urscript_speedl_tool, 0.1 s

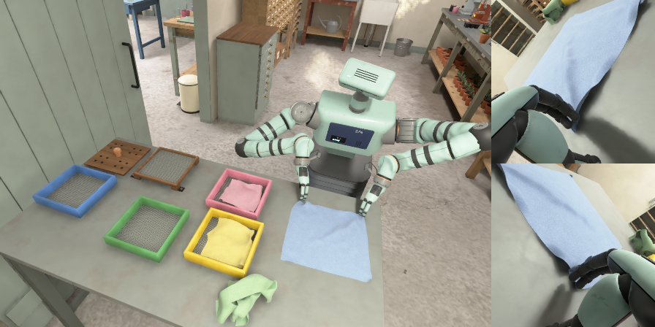R 271 836 850, 0 100 0, -3 0 -100, 58, tips 13 4 104, 18 75 105, 4 74 105. L 511 839 769, -1 100 1, 59 0 81, 46, tips 13 -10 104, 18 -69 105, 4 -69 106. Base. Camera 858, 3 63 77, 100 -4 0

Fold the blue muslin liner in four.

speedl(in_tool([-0.042, 0.025, -0.074, 0.01, 0.03, -0.09]), a=5) # right
rq_move(73) # right
set_thumb([0.000, 0.000, 0.000]) # right
set_index([0.000, 0.000, 0.000]) # right
set_middle([0.000, 0.000, 0.000]) # right
speedl(in_tool([-0.061, -0.024, -0.097, -0.02, -0.09, 0.13]), a=5) # left
rq_move(109) # left
set_thumb([0.000, 0.000, 0.000]) # left
set_index([0.000, 0.000, 0.000]) # left
set_middle([0.000, 0.000, 0.000]) # left
set_base([0.003, 0.001, 0.00])
